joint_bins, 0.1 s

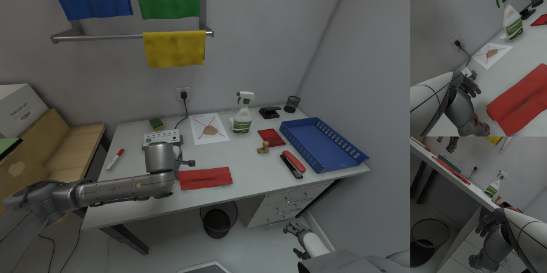R joints -33 78 -56 119 -79 -53 136, 212 -377 663, 34 1 -94, 94 1 34, 49, tips 13 18 134, 25 84 135, 7 83 135, -11 84 131. L joints 51 34 -70 130 22 -99 84, 521 21 831, 0 0 -100, -99 14 0, 69, tips 12 -8 134, 25 -94 135, 6 -94 135, -11 -94 132. Torso joints 653. Base. Head -11 43. Camera 134 -18 1357, 72 -14 -68, -20 -98 0

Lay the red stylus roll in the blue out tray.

129 127 127 127 128 128 128 122 128 128 128 128 128 128 128 128 128 128 128 128 126 128 125 125 124 132 128 170 128 128 128 128 128 128 128 128 128 128 128 128 135 128 128 128 128 128
